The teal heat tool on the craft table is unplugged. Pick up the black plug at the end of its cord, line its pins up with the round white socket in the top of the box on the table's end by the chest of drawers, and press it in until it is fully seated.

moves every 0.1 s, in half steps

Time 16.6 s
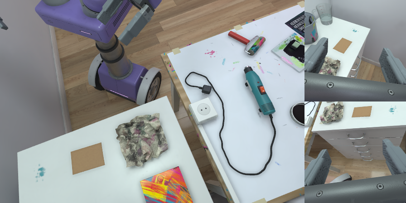C567 R356599352552557437418513444094e331516444 L465581330430537440438509578094e462512403

L500500500500500500497
L509508499503494501500
L521520499508484502493
L532530499512474504500
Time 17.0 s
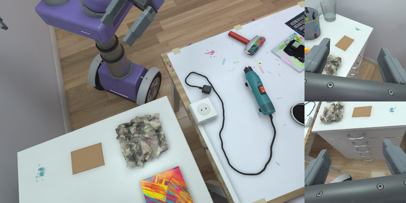C567 R356599352552557437418513444094e331516444 L468584330434539436432505573087e462512403

L541536498515468505496
L544542499516466504500
L546542498518466503496
L547542500519464505500
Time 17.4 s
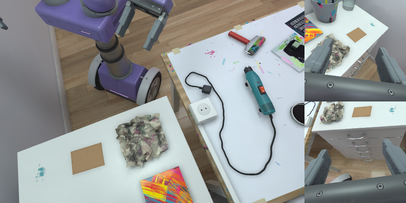C567 R356599352552557437418513444094e331516444 L477593329450546426416495554079e463513403

L545542501516464504496
L545542501516464504500
L545542501516466504496
L545542501516466504500
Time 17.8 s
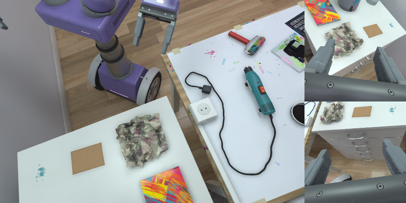C567 R356599352552557437418513444094e331516444 L487602330468554422405486529071e464513402

L546542502518466506496
L544542503518464506500
L544542503518464503496
L544542503518466503500
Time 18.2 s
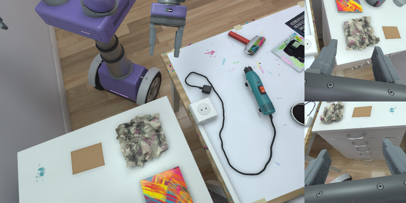C567 R356599352552557437418513444094e331516444 L497611330487563424402481501063e467514400

L544542503516466504496
L544542503516466504500
L545542505516464504495
L544542506516464504500
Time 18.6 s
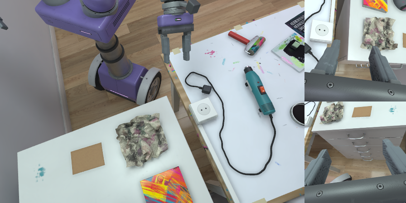C567 R356599352552557437418513444094e331516444 L507620331504572431406479473054e470516397

L541542505516466504496
L541544505518466506500
L541544505519466505496
L541544505518464503500
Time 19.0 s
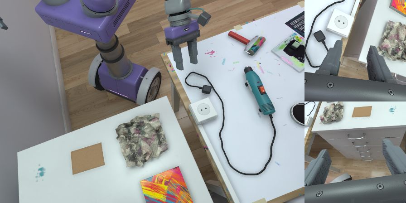C567 R356599352552557437418513444094e331516444 L515630332517581443417481448046e475519393

L541544505516464504496
L539544507516466504500
L537544508516466504500
L535546507516464504500
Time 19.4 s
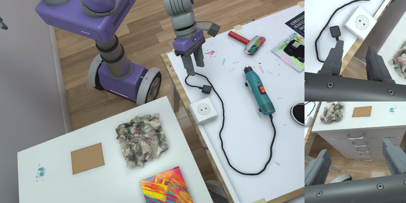C567 R356599352552557437418513444094e331516444 L524640334527588460434486426042e480524387

L532548506516466504500
L531546505516466504500
L530546507516464504500
L529548506516466504500
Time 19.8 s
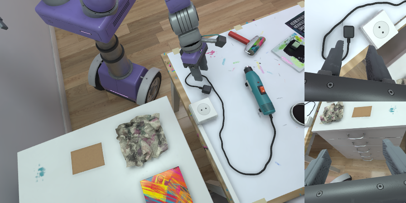C567 R356599352552557437418513444094e331516444 L530650335532592479456494410042e481531374

L526552505516470504500
L523556503511478503500
L521558499
L513542499
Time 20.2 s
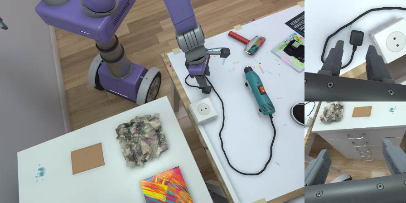C567 R356599352552557437418513444094e331516444 L535662336532594489468500405042e485541364

L504518500500500500500
hold
L500500500
hold
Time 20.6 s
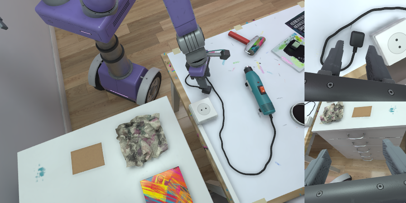C567 R356599352552557437418513444094e331516444 L535663336532594489468500405042e486543363

L502512496
L507532493
L513550490
L515560491502502499500
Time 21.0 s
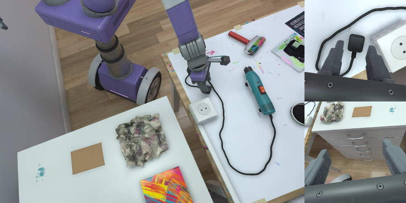C567 R356599352552557437418513444094e331516444 L537671334532594489468500405042e488548360

L515554491
L512542493
L508526498
hold
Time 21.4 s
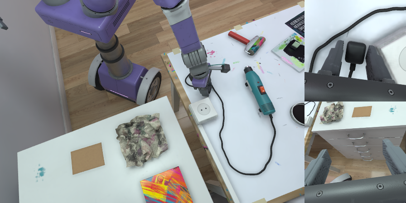C567 R356599352552557437418513444094e331516444 L539679333532594489467501406042e490557356

hold
L499500498500500500460
L499500498500500500460
L500500500498500501460
hold
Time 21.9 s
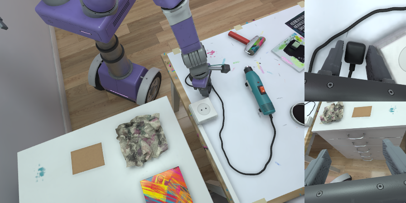C567 R356599352552557437418513444094e331516444 L539679333532594489467500406038e490557356

L498500501500500500462
hold
hold
hold
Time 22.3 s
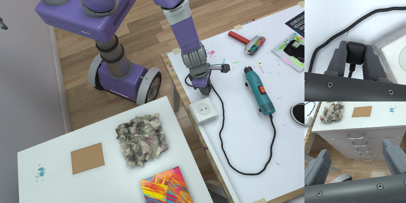C567 R356599352552557437418513444094e331516444 L539679333532594489467500406031e490557356

hold
hold
L502482499500504500500
L501464497500508500500
L500458496499518498500
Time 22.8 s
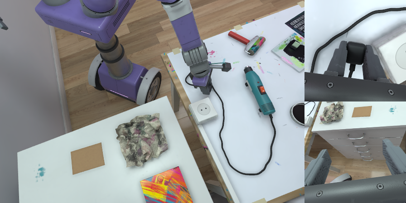C567 R356599352552557437418513444094e331516444 L539676332532594488464500407031e490554358

L497462495500528500500
L495464491500534500500
L496464490500536500500
L492466486498538501500
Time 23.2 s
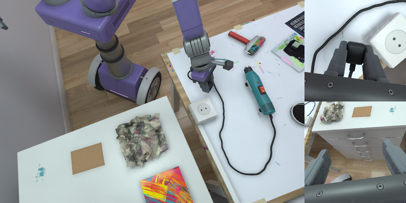C567 R356599352552557437418513444094e331516444 L538668331529594481444500417031e494547367

L491466482498538501500
L490472476499538498500
L487480468499536498500
L484492463500536500500
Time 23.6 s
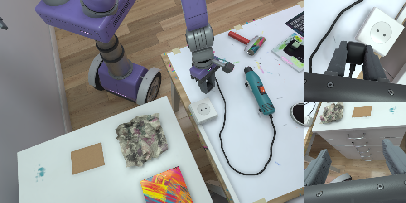C567 R356599352552557437418513444094e331516444 L536662326523594473423500436031e499545377

L484500463500536500500
L484504465498536501500
L485504467498532501500
L488504472497524499500
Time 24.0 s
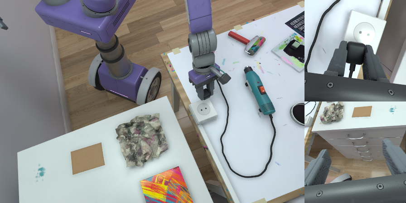C567 R356599352552557437418513444094e331516444 L533662318515594468409500458031e505550382

L489504478499516498500
L494504487500508500500
hold
hold
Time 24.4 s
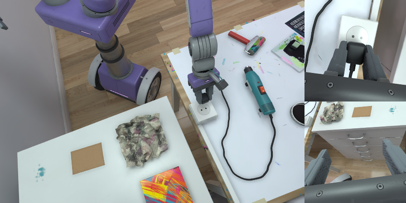C567 R356599352552557437418513444094e331516444 L531663315512593467406500465031e506552382

hold
L504502484
L506506468500502500500
L505510469
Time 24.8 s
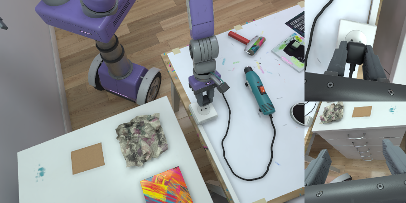C567 R356599352552557437418513444094e331516444 L532663312512593466406500466031e507555380

L504512479
L503514489499500498500
L501514495
L502516499
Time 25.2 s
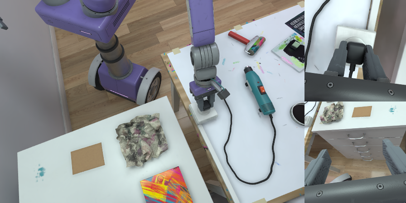C567 R356599352552557437418513444094e331516444 L533666309512593466406500466031e507558378

L499516498
L500516500
L500514500
hold
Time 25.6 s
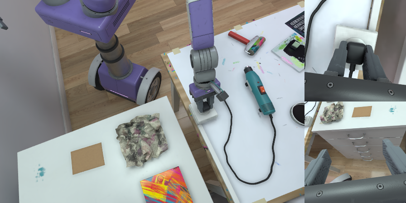C567 R356599352552557437418513444094e331516444 L533669309513593466406500466031e508560377

L500504500
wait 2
L500512500
L501520497
L501524497
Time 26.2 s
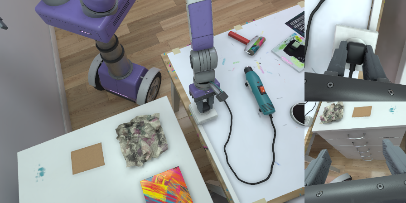C567 R356599352552557437418513444094e331516444 L533671309513593466406500466031e508561376

L501522497
L501526497
L502530496
L502532496501500502500
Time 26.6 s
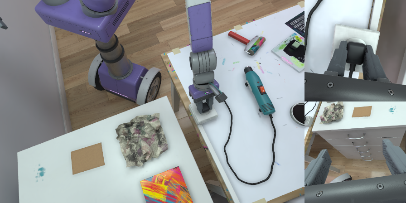C567 R355599353552557437418513444094e331515444 L532672309513593466406501466031e508562375

L501530495
L503504498500500500500
hold
hold
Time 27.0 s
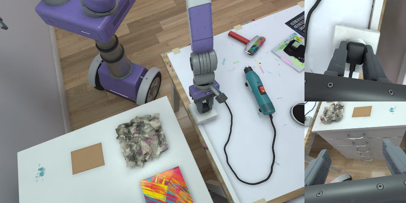C567 R356600352552557437418513444094e331516444 L533673309512593467406500466031e508562376

hold
hold
L502502499
L502500499
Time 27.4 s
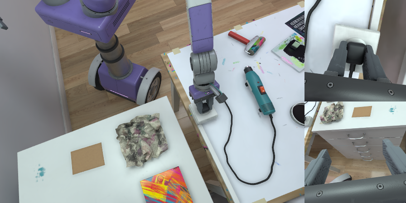C567 R356599352552557437418513444094e331516444 L533673309512593466406500466031e508562375

hold
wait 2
L502500499498500501522
hold
hold
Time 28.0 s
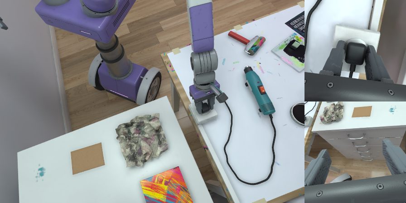C567 R356599352552557437418513444094e331516444 L533673309512593466406500466046e508562376

hold
hold
hold
L500496500500500500508
L498478504
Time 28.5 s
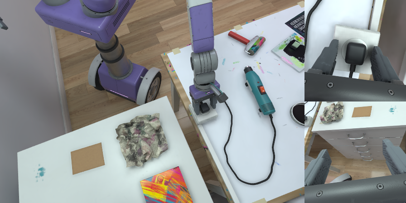C567 R356599352552557437418513444094e331516444 L533672309512593466406500466061e509562376

L496456509500500500514
L495432515
L493420516500500500512
L495418515
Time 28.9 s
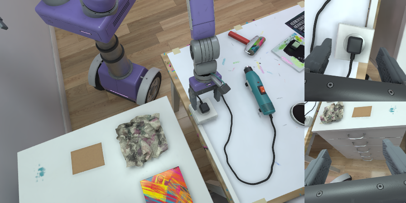C567 R356599352552557437418513444094e331516444 L532659311512593465406500466087e506552382

L496422512500500500507
L496434509
L497450507
L499474505
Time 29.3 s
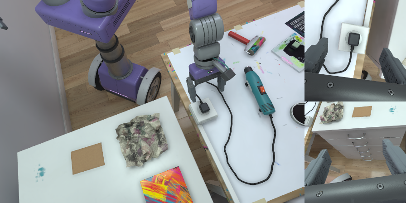C567 R356599352552557437418513444094e331516444 L531645314513593465406500466094e502543388

L498492501
L500500500
hold
hold
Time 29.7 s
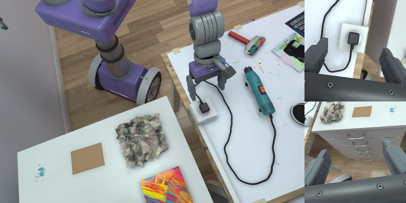C567 R356599352552557437418513444094e331516444 L531644314512593465406500466094e502542388

hold
hold
hold
hold
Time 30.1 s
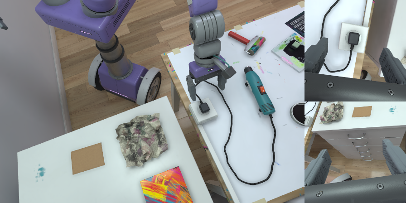C567 R356599352552557437418513444094e331516444 L531644314512593465406500466094e502542388

done
